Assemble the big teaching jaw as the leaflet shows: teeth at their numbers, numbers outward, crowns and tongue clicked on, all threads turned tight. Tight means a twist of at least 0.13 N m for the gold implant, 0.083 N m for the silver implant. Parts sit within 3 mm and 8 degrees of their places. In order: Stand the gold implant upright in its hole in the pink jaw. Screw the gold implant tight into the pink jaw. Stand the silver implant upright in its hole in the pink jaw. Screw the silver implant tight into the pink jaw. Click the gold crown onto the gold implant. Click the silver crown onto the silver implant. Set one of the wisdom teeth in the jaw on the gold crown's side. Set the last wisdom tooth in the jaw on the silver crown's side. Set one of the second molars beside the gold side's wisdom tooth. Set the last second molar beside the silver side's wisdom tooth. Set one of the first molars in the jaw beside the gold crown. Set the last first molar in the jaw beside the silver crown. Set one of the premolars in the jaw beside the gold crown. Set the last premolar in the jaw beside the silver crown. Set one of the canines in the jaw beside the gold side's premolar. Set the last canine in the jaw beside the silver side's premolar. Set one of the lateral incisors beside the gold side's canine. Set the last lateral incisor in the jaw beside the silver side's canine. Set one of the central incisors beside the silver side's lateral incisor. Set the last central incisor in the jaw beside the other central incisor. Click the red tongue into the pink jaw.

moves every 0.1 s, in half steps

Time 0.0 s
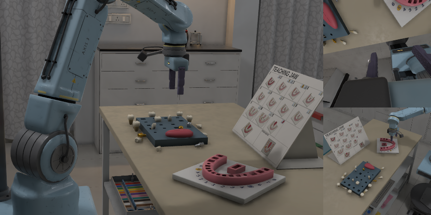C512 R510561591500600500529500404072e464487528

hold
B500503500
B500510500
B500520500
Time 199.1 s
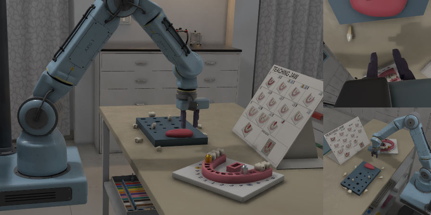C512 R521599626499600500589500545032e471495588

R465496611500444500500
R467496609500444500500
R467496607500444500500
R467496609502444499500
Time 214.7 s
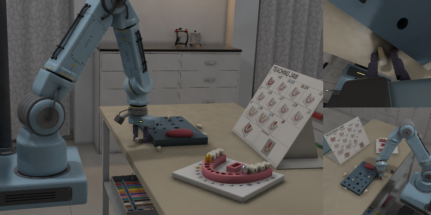C512 R482619645500600500590501456025e460495615

R500500500
hold
R500500500500500500491
hold
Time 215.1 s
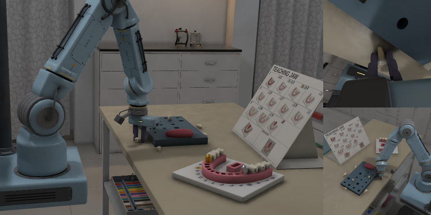C512 R481619645500600500590501456018e460495615

hold
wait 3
R500494500500498500500
R500488500500494500500
R500486500500484500500
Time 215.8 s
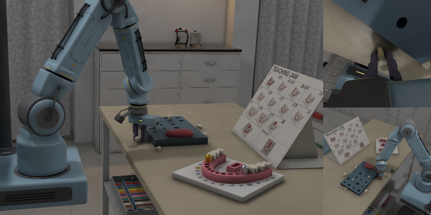C512 R481618645500600500591501458018e460495614

R500486497500474500500
R500490494500460500500
R499494496500448500500
R499498496500442500500
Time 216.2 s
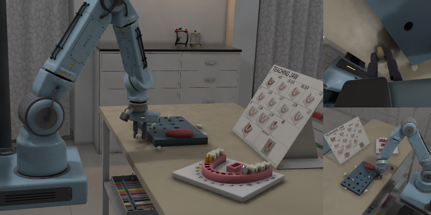C512 R481616644499600500599501485018e460494610

R499500496500438500500
R500500494500438500500
R500502494500438500500
R498502494500436500500
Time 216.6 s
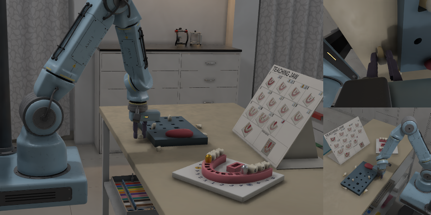C512 R481616643499600500595501532018e463494607

R498502494500436500500
R499500496500436500500
R499500496500438500500
R499504496498440501500
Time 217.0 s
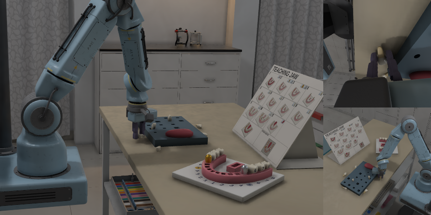C512 R481616642499600500569501573018e466495603

R499506496498444501500
R499510496501456502500
R499512496501468502500
R500512497500482500500
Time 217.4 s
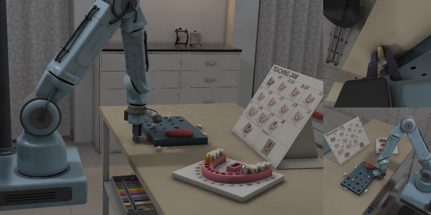C512 R481618641498600499540501592018e470497601

R500510500500492500500
hold
hold
R500500500499500498510
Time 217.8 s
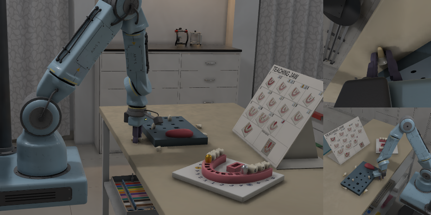C512 R481619641498600499536501593018e471497602

R500500497499500498507
hold
hold
hold
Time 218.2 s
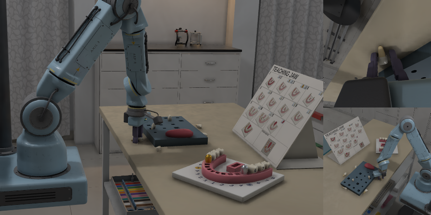C512 R481619641499600499536501593025e470497602

R500494500
R500488500501500502500
R503478500504500505500
R506472498503500510500
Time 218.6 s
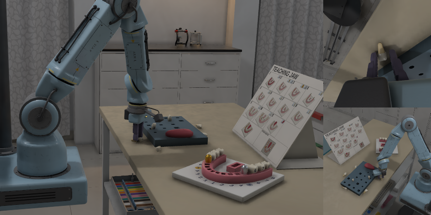C512 R481616641497600500536501593025e470496599

R513468494507500520500
R518468490512500529500
R525470486518500540500
R528472487519500547500
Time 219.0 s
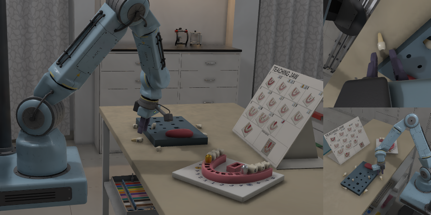C512 R485609639473596510536501593025e477500583

R525482489519500544500
R518492493517502538500
R509500495512502529500
R504508499507500518500
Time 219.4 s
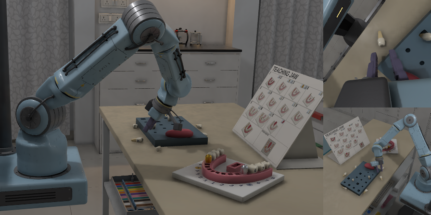C512 R489607637450584520536500593025e489512569

R498510501
R497510500500500503500
hold
R498502501
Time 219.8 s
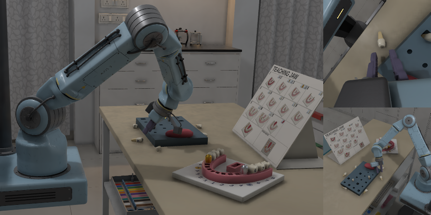C512 R489609637448583520536500593025e491515568

hold
R500500500
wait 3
R497506503
R491512505496502501500
